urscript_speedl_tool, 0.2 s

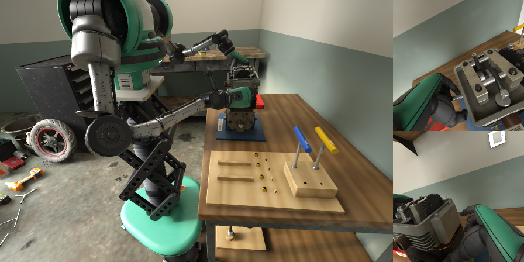R 176 286 743, 27 49 83, 95 -29 -14, 72, tips 15 -13 123, 16 105 123, 6 44 74, -10 40 66, -22 39 60. L 196 263 908, -7 97 -23, -99 -4 11, 22, tips 15 -21 124, 15 -73 125, 6 -44 74, -10 -40 66, -22 -39 60. Base. Camera 1242, -3 51 86, 100 6 0

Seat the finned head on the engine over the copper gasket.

speedl(in_tool([0.000, 0.000, 0.000, 0.00, 0.00, 0.00]), a=5) # right
rq_move(63) # right
set_thumb([0.000, 0.000, 0.000]) # right
set_index([0.000, 0.000, 0.000]) # right
set_middle([0.000, 0.000, 0.000]) # right
set_ring([0.000, 0.000, 0.000]) # right
set_little([0.000, 0.000, 0.000]) # right
speedl(in_tool([0.000, 0.000, 0.000, 0.00, 0.00, 0.00]), a=5) # left
rq_move(195) # left
set_thumb([0.000, 0.000, 0.000]) # left
set_index([0.000, 0.000, 0.000]) # left
set_middle([0.000, 0.000, 0.000]) # left
set_ring([0.000, 0.000, 0.000]) # left
set_little([0.000, 0.000, 0.000]) # left
set_base([0.000, 0.000, 0.00])
